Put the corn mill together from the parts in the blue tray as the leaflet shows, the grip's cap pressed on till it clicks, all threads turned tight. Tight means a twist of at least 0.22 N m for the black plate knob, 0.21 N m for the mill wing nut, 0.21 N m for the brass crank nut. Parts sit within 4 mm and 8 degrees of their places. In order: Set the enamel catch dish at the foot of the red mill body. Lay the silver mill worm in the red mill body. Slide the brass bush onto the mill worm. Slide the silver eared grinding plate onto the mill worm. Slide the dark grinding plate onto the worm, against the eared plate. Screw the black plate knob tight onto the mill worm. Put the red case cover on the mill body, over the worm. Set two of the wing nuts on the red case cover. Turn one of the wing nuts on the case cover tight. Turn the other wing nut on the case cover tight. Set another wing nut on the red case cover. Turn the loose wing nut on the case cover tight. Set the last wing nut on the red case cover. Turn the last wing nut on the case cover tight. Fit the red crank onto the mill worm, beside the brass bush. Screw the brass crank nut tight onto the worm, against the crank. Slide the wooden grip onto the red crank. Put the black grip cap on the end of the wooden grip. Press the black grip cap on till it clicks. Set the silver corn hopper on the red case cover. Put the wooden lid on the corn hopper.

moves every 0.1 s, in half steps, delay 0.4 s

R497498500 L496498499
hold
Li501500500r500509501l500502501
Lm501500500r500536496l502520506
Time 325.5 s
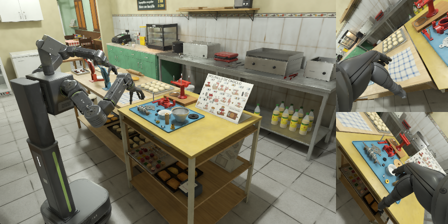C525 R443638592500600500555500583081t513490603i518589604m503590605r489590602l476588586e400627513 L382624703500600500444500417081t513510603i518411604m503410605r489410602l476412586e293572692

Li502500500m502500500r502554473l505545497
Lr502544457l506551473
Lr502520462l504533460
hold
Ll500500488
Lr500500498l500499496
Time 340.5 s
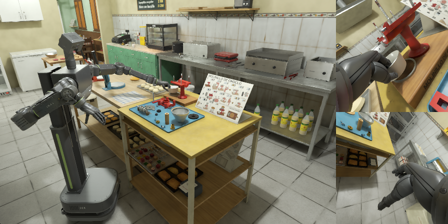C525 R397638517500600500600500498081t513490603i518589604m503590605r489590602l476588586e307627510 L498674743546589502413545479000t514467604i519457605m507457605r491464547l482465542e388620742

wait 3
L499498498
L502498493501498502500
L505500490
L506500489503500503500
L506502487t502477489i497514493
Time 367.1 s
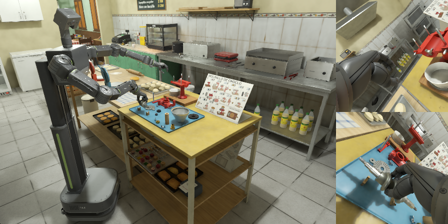C525 R444671661500600500578500563026t513522604i520558605m503563605r492534548l482535544e394621578 L491636764544589509413545482026t512480604i520442605m505441605r491466556l482467550e381580748

R497482497 L486496491
R497470497t503528489r500501500 L475492484499504498500
R497446497 L455484472497508497500
R495432498 L436476460496514495500
R496432500 L413468447495518493500
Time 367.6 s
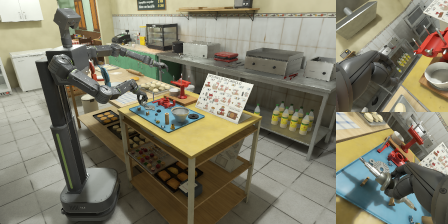C525 R444670662500600500578500563026t513522604i520558605m503563605r492535547l481536543e395621577 L491636764544589509413545482026t512480604i520442605m505441605r491466556l482467550e381580748

R497446499 L398462441495522491500
R497466497 L389458433494524490500
L386458430493524492500
L389458427493526492500
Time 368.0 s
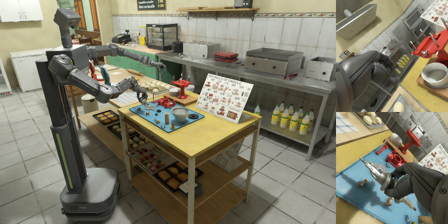C525 R444664661500600500578500563026t513522604i520558605m503563605r492536547l481536543e396619576 L486634761546589506413546484026t512480604i520442605m505441605r491466556l482467550e374580753

L395454420490528491500
L412450410489532489500
R497494499 L434444399489536487500
L460442391489540487500
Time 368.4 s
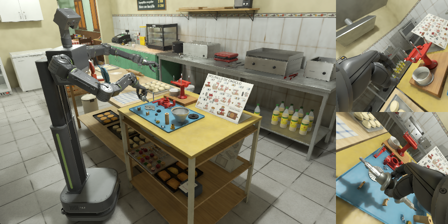C525 R444657661500600500578500563026t513522604i520558605m503563605r492536547l481536543e397617576 L467626749551586497414551495026t512480604i520442605m505441605r491466556l482467550e351578761

L485440388489540487500
Rt502528489m502483494 L500444395489538487500
L507450407491532488500
L505460430493524492500
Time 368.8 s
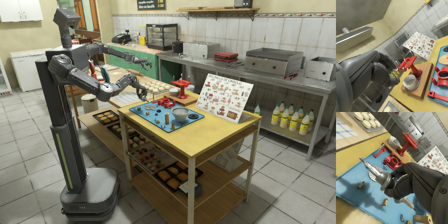C525 R444657661500600500578500563026t513522604i520558605m503563605r492536547l481536543e397617576 L454619736554583486417555505026t512480604i520442605m505441605r491466556l482467550e341576763

Re503494503 L502470450495518493500e523504498
hold
L496490484
hold
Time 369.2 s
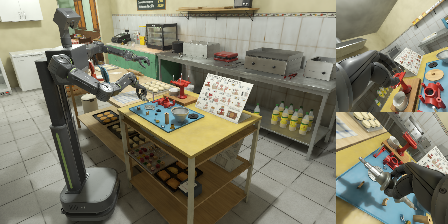C525 R444657661500600500578500563026t512522604i521558605m505564606r492536547l481536543e397616576 L454609717556577468424563520026t512480604i520442605m505441605r491466556l482467550e344575763

L497496493
hold
hold
hold
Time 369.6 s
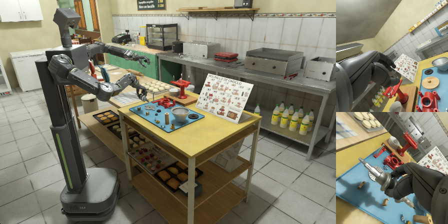C525 R444657662500600500578500563026t512522604i521558605m505564606r492536547l481536543e398616576 L454607713555575464427564523026t512480604i520442605m505441605r491466556l482467550e345575762

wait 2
L493500494
hold
L493498494
L495498493500500500500
hold
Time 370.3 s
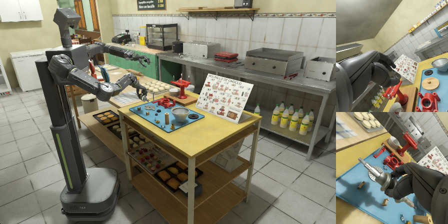C525 R444657661500600500578500563026t512522604i521558605m505564606r492536547l481536543e398616576 L454606713555575464427564523026t512480604i520442605m505441605r491466556l482467550e345576762

L496498495
hold
B500500501
B500499505
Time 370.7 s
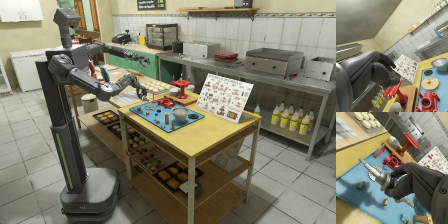C525 R444657661500600500578500563026t512522604i521558605m505564606r492536547l481536543e398616576 L454606713555575463427564523026t512480604i520442605m505441605r491466556l482467550e345576762

B500498510
B499496516
B499495523
Rt504528489i497487497m500482493 B500493530
B500492535
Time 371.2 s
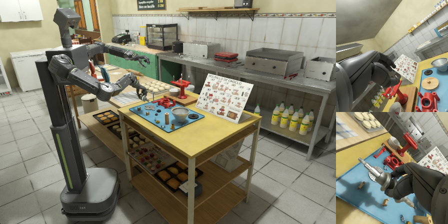C525 R444657662500600500577500563026t512522604i521558605m505564606r492536547l481536543e398616576 L453606713555575464427564523026t512480604i520442605m505441605r491466556l482467550e344576762

B499491540
B499490546
B499488551
Ri497486496 B499487556
